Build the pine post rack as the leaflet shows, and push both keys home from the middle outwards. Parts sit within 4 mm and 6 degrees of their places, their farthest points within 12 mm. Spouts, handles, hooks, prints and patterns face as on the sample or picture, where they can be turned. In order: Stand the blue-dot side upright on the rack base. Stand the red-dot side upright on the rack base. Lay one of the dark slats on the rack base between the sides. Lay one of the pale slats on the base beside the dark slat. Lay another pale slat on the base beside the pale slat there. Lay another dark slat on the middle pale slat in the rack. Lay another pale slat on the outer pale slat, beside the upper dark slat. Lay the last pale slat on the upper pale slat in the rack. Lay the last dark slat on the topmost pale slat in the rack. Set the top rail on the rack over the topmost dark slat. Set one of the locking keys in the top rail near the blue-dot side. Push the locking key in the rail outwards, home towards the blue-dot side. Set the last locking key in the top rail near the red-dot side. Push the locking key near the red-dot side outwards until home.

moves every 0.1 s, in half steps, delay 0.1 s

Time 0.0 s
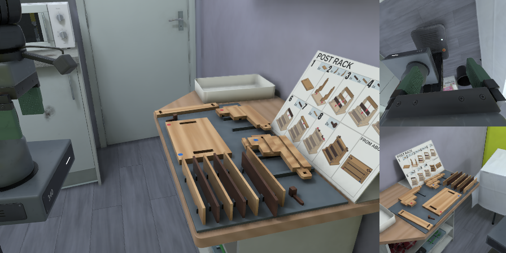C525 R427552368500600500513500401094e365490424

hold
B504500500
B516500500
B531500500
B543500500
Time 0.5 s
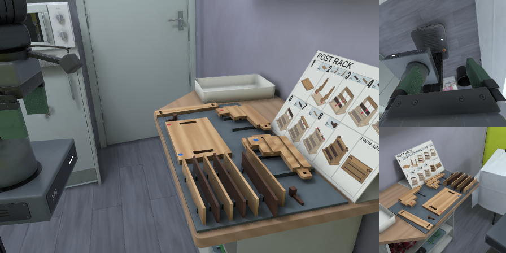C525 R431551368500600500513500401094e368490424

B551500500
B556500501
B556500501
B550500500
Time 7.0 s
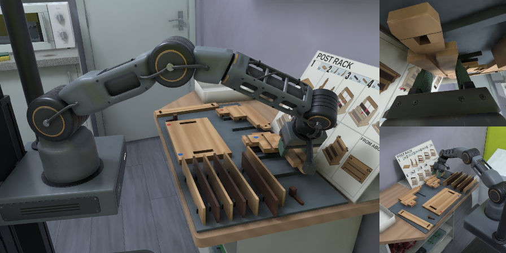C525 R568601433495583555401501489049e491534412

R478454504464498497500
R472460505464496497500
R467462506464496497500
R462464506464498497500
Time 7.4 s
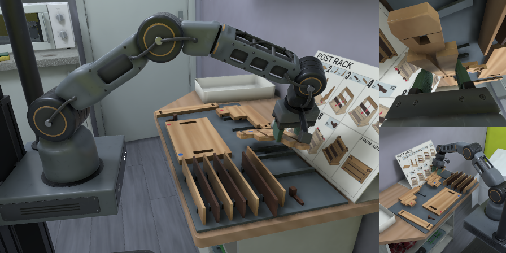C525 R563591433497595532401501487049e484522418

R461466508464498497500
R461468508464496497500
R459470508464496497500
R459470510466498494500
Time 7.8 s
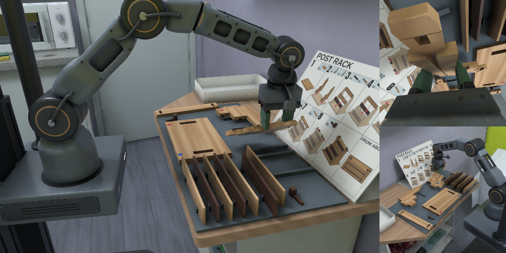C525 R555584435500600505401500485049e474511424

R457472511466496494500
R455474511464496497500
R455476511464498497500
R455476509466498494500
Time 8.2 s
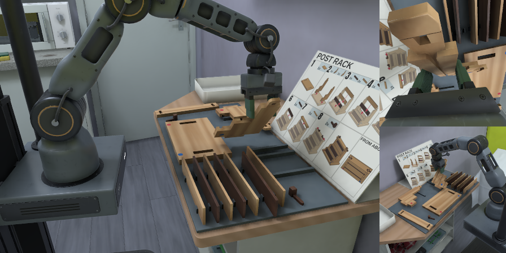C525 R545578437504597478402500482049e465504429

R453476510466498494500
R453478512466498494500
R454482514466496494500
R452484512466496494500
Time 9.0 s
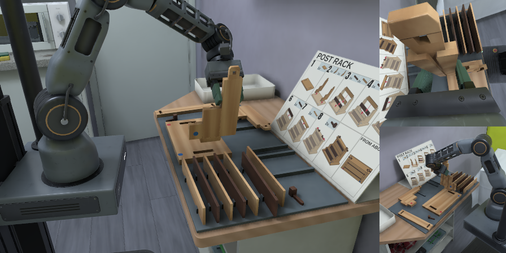C525 R524570442515571432402500478049e451497438

R483520504481498497500
R492522502492500500500
R498516500
R500508500500500500500
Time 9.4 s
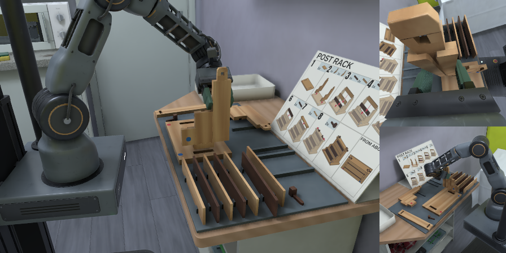C525 R519574443518559422403500477049e452499441

hold
hold
R500500500
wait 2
R500508500
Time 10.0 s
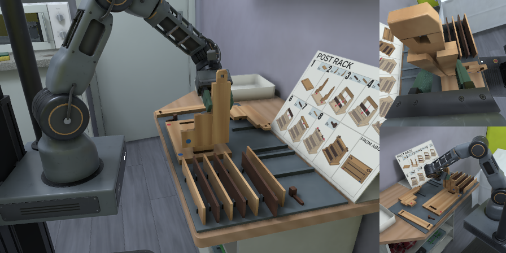C525 R519575443518559422403500477049e452499442

R500518502
R500520502
R500518500
R500520500
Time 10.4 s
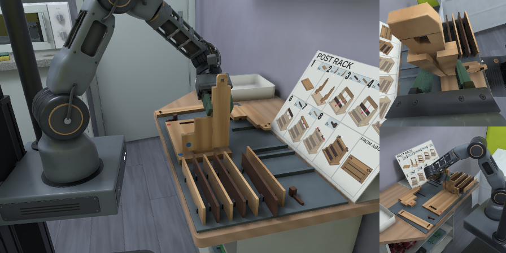C525 R519578443518559421403499477049e454500443

R500526498
R498522499
hold
hold
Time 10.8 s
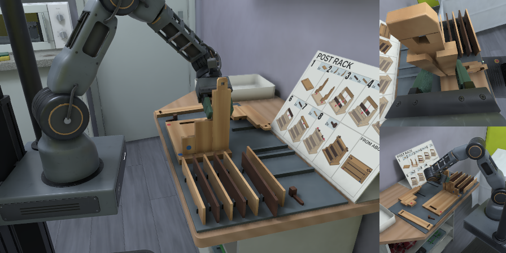C525 R519580444519559421403499477049e455501444

hold
R497512495504500499500
R497514495
R497514495504502499500
hold
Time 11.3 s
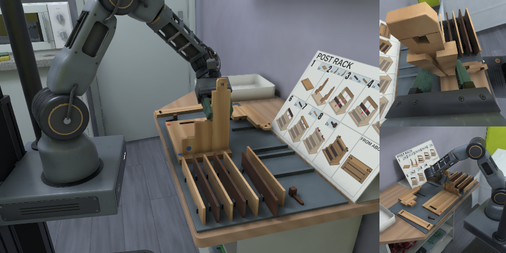C525 R519581443519559422403501477049e455501444

R497512497
hold
R497512497502500501517
R500508498
R500504498
R500504498500500500500
R500498500
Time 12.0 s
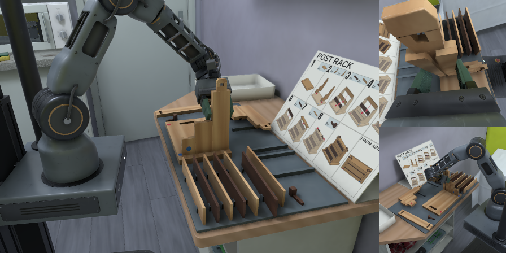C525 R519581443519559422403500477058e455501444

hold
hold
hold
hold
R498480515500500500494
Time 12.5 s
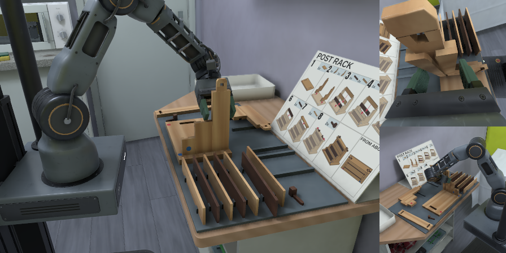C525 R519581443519559422403500477066e455501444

R493460529
R492456535504500501500
R497462536509500504500
R508474539520500505500
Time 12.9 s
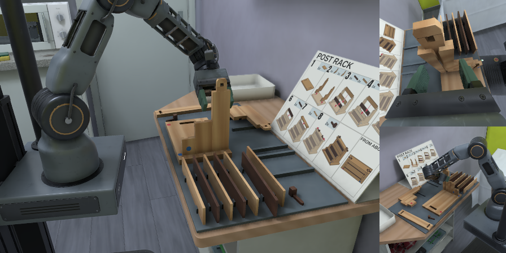C525 R518574448519560422403500477061e452500444

R519488543529500507500
R528498544533500508500
R530506546535500508500
R532510544535500508500
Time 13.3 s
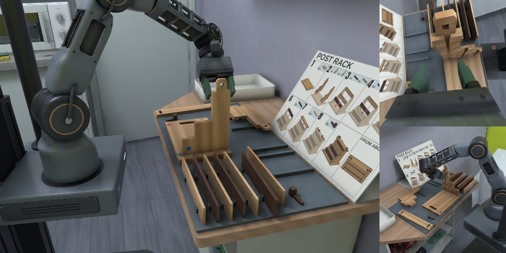C525 R521571458515575436403500476060e452500443

R533512541535500508500
R533516541535500508500
R533516541533500508500
R533516541533500508500
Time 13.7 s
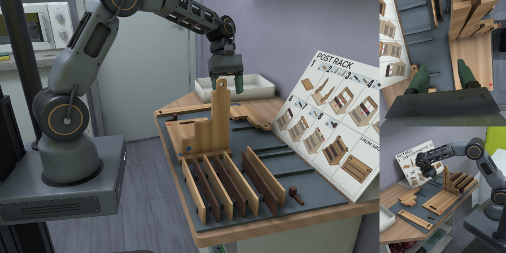C525 R528573468510590458403500476060e457502444

R533518539534498506500
R532518537534500506500
R535518539535500508500
R535520539535500508500
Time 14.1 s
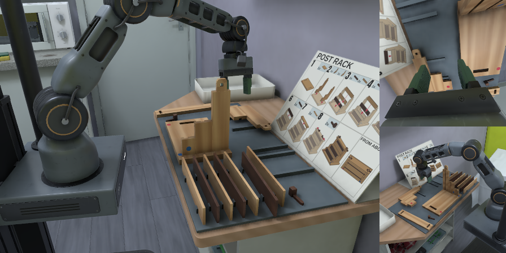C525 R536577477505598482403500476060e463507444

R533520539535500508500
R532520537533498508500
R532520537533498508500
R532522537535500508500
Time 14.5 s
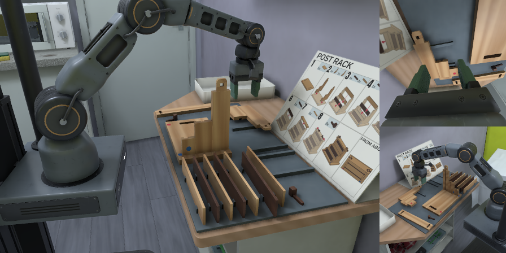C525 R543581486498600508403500475060e471513445

R532524535535500508500
R531526533535500508500
R529528534535500508500
R526530530533500508500
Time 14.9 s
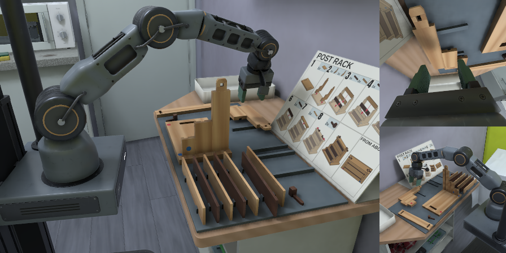C525 R550586494492594534403500475060e479522444

R521532526533500508500
R512532515524500506500
R506530509515500502500
R503518503
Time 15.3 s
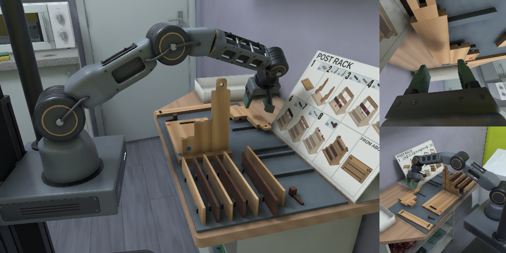C525 R555593499486583554403500475060e485532443

R500508500502500501500
hold
hold
hold
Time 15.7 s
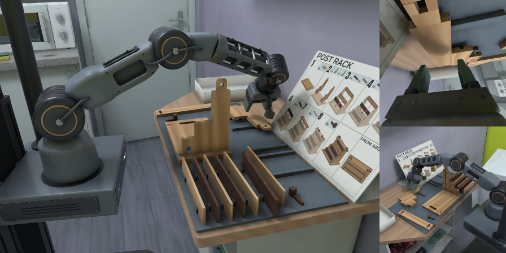C525 R555596500485581557403500475060e486533443

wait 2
R500520500
R500540500500502500500
R502548500
R500540500
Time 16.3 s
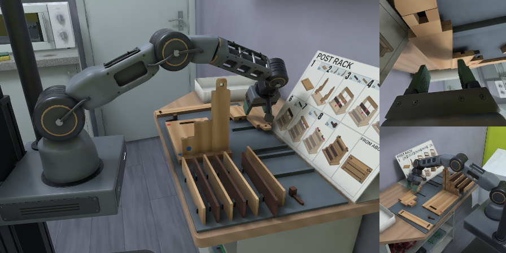C525 R555600500486581557403500475060e487535444

R500524500
hold
hold
R500500500500500500460
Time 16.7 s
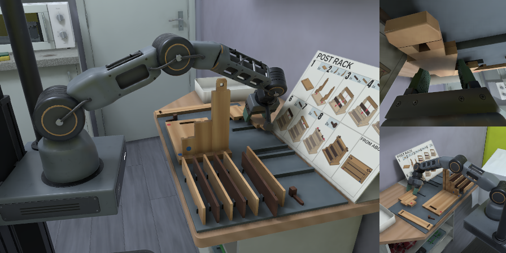C525 R555606500486581557403500476060e488538444

R500500500500500500460
R500500500500500500460
hold
R500500500500500500460
R500500500500500500460
R500500500500500500490
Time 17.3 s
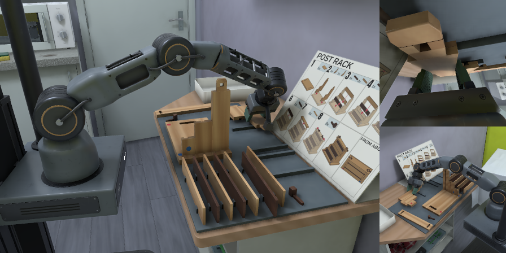C525 R555606500486581557403500476050e488538444

R500500500500500500490
R500500500500500500490
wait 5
R500478498496500499500
R498458499489500497500
R491450498478500495500
R484456496469500493500
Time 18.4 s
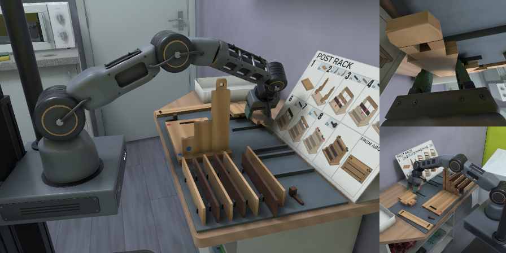C525 R555601500487583554403501476049e486535444

R478456495465500492500
R474458496465500492500
R470462497465500492500
R466464496465500492500
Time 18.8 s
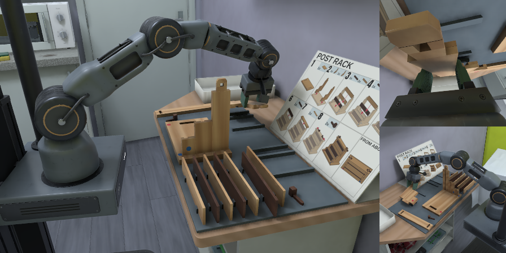C525 R551592499492595532403500476049e480526448

R462464495465500492500
R460468496465500492500
R460470498465500492500
R460472496465500492500
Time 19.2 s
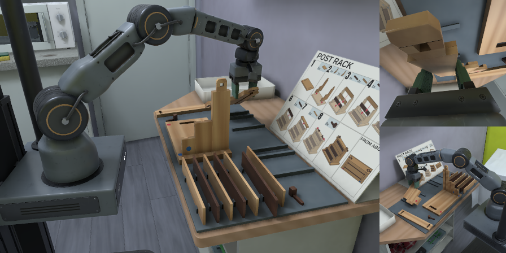C525 R543584498499600505403500476049e473519452

R458472496465500492500
R456472497465500492500
R454474497465500492500
R454476497465500492500
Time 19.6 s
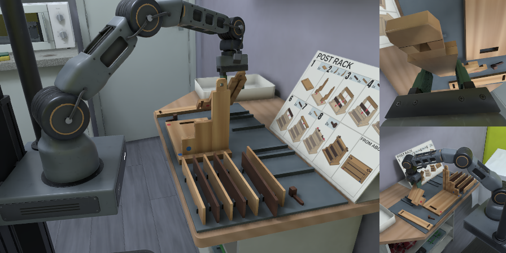C525 R533578497506597478403500476049e466515456

R453478495465500492500
R454478497465500492500
R452478498465500492500
R452482498465502492500
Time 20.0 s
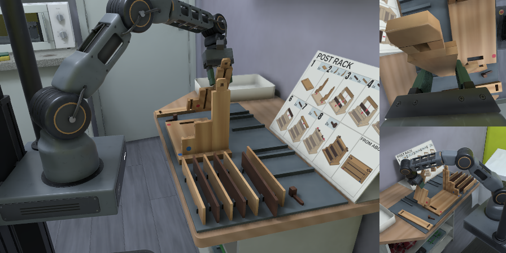C525 R523573496512588453403500476049e459513460

R452486498465502492500
R450494498466500494500
R456504499466500494500
R467512498469500493500
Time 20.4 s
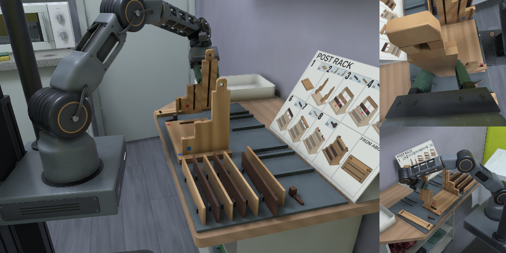C525 R512570496516571432403500477049e454513465

R481520499481500497500
R491522498
R498516499498502500500
R500508500
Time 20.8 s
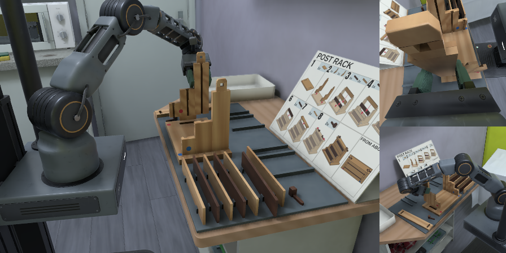C525 R507574495519559422403500477049e453516469

R502502500500500500500
hold
R500500500
hold
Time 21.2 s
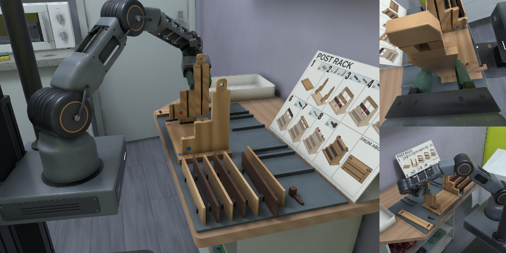C525 R507575495518559421403500477049e453517469

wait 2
R500508500
R500516500
R500520500
R500520500
